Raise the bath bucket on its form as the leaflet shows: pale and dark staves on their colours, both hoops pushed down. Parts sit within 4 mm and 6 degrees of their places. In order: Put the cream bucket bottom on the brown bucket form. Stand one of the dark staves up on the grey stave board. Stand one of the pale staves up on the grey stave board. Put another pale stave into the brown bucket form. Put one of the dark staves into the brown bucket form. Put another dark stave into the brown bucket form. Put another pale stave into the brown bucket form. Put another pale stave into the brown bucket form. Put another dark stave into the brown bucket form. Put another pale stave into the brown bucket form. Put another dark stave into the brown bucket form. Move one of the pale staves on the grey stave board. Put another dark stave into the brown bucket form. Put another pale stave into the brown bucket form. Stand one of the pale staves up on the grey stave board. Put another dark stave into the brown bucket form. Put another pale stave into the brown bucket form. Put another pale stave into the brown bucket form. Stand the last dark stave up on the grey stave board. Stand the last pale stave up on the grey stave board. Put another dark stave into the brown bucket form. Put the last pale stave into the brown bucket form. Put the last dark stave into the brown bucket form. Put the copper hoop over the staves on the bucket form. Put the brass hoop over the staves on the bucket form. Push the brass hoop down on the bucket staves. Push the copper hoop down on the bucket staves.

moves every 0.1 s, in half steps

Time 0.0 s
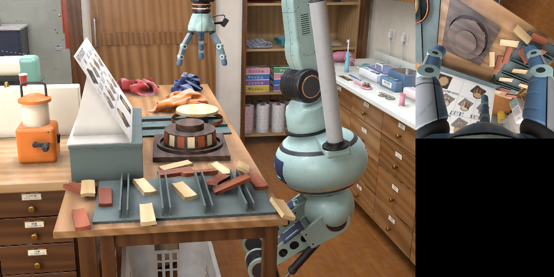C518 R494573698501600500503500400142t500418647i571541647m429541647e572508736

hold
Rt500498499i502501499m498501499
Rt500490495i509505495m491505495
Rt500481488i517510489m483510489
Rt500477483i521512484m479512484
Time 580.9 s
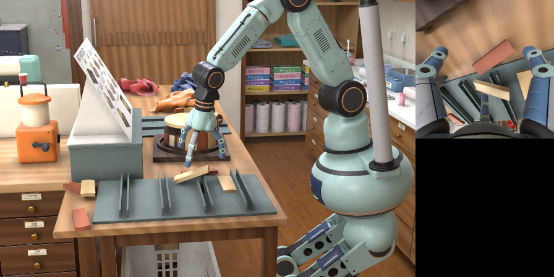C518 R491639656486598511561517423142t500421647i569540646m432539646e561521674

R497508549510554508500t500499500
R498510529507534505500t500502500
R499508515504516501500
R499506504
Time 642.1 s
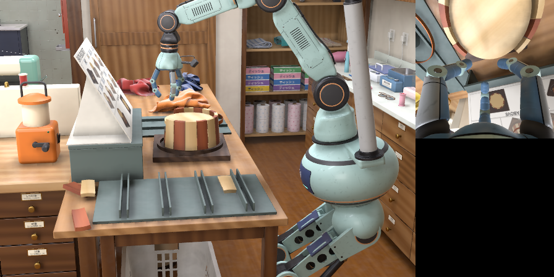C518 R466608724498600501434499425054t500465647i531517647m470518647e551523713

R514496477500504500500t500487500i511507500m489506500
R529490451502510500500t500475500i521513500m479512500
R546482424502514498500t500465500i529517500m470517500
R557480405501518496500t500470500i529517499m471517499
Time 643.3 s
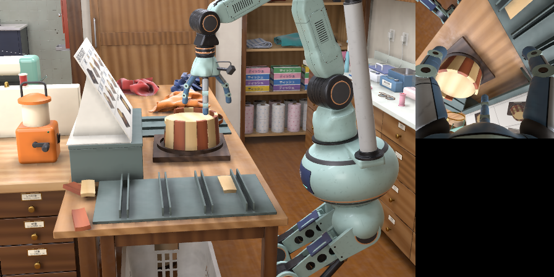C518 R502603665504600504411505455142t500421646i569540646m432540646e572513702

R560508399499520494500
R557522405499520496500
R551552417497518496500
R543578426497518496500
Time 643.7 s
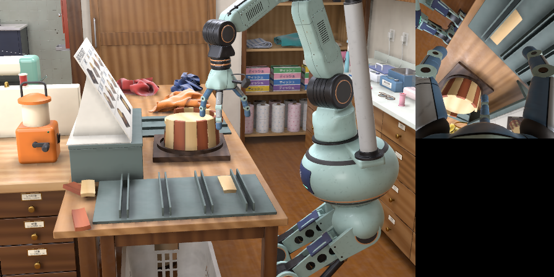C518 R512611648506600504406507467142t500420646i569540646m432540646e571514698

R538592433499520494500
R536598436499520494500
R536600436497518496500
R535592440498518498500
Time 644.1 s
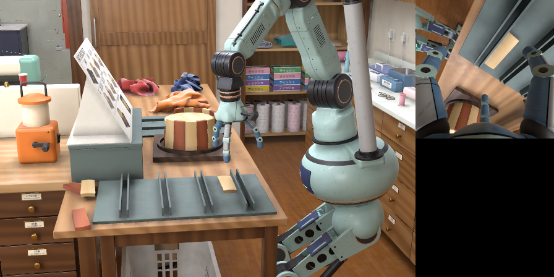C518 R520631635509600503402510480142t500420646i569540646m432540646e564519688

R528574454498514498500
R517550472498508498500
R508528488
R502512498
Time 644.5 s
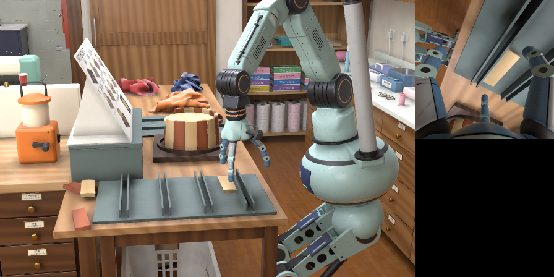C518 R523641629510599502402510486142t500420646i569540646m432540646e560523681

R500504500
hold
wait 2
R498502500
R498508500
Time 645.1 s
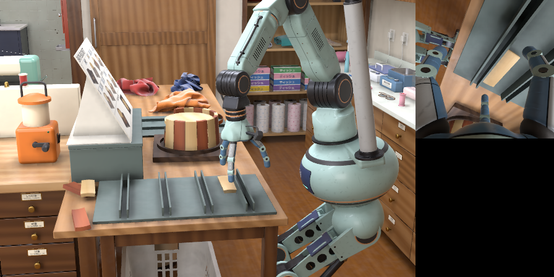C518 R523641629510599502402510486142t500420646i569540646m432540646e559523681

R496510501500502500500
R496510501
R498512500
R498512500
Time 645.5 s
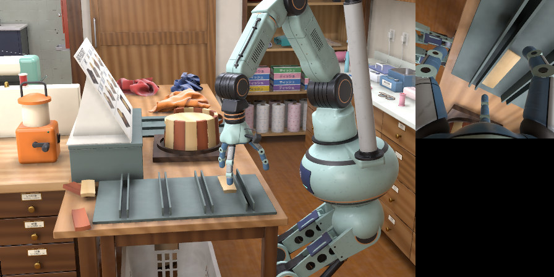C518 R523643629510599501401510487142t500420646i569540646m432540646e558524680

R498512500
R498510500
R498510500
R498512500
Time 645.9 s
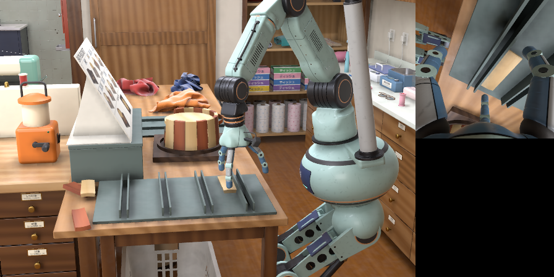C518 R522646630510599501401510486142t500420646i569540646m432540646e557525679

R498512500
R500510500
R500510500
R500510500
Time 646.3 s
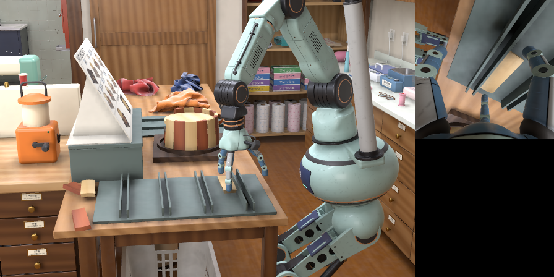C518 R522648630510599502401510486142t500420646i569540646m432540646e556526678

R500510500
R500508500
R500506500
R500506500
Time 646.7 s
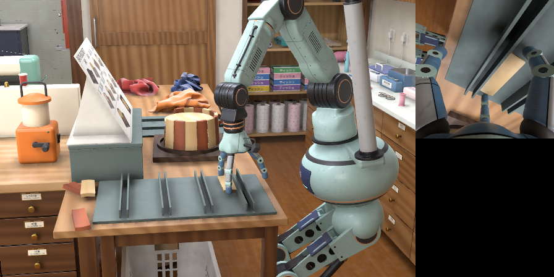C518 R522650629510599502401510486142t500420646i569540646m432540646e555527677

R500506500
R500506500
R500506500
R500506500
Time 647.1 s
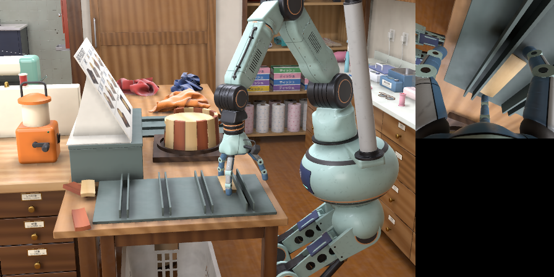C518 R522651629510599502401510487142t500420646i569540646m432540646e555528677

R500500500
hold
hold
hold
hold
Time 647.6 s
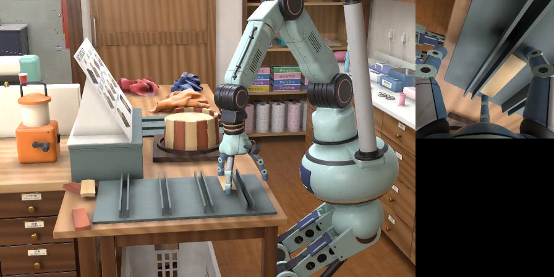C518 R522651630510599502401510487142t500420646i569540646m431540646e555528677

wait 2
R500498500t500506500i494496500m505496500
Rt500513500i489493500m511493500
Rt500512500i489494500m511494500
Rt500509500i496498500m504498500
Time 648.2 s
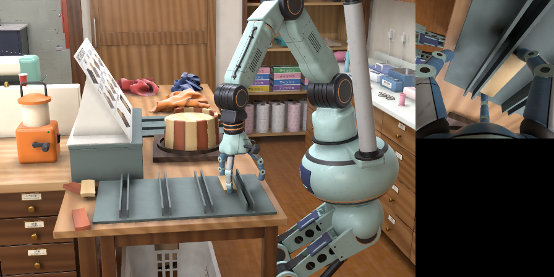C518 R522651629510599501401510486123t500433646i561534646m439535646e555527677

Rt500496501i496499502m504499502
Rt500498502i491496503m509496503
Rt500503502i485493503m515492503
Ri485493502
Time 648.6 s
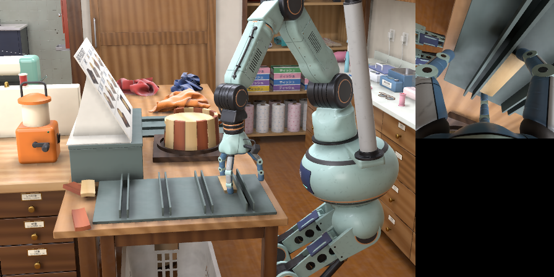C518 R522651629510599501401510486121t500434649i561533647m439534647e555527677

hold
hold
hold
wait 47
R502494502
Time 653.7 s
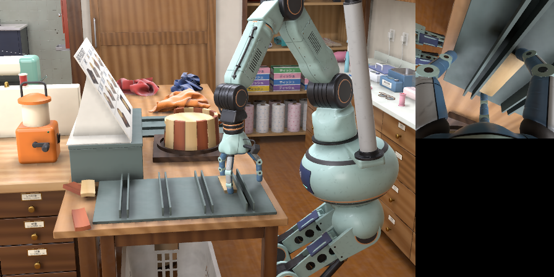C518 R522651629510600501401510486118t500436649i560532647m439533647e555527677

R502484502
R502468502
R498456502500494498500
R485456505496476499500
